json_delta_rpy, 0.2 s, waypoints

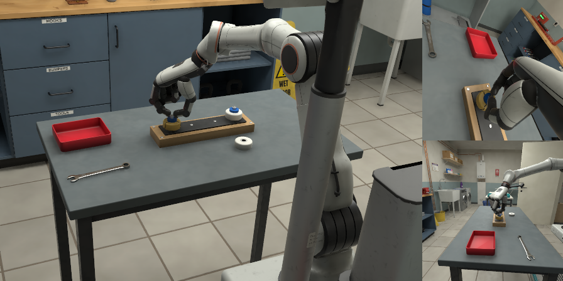R 688 131 74, 0 -2 -100, 65 76 -1, 0, tips 24 52 155, 26 79 156, 9 64 89, -14 60 80, -31 59 73. Camera -654 622 791, 79 -37 -49, -39 -92 6

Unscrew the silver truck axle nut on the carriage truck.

{"arm": {"position": {"x": 1.0, "y": 1.6, "z": -2.1}, "rotation": {"roll": 0.9, "pitch": 0.5, "yaw": 19.8}, "thumb": {"thumb_x": 0.9, "thumb_y": 6.3, "thumb_z": -3.2}, "index": {"index_x": 0.6, "index_y": -5.5, "index_z": -2.1}, "middle": {"middle_x": 0.0, "middle_y": -0.5, "middle_z": 0.3}, "ring": {"ring_x": -0.3, "ring_y": -0.5, "ring_z": 0.3}, "little": {"little_x": 0.7, "little_y": -0.2, "little_z": 0.6}}}
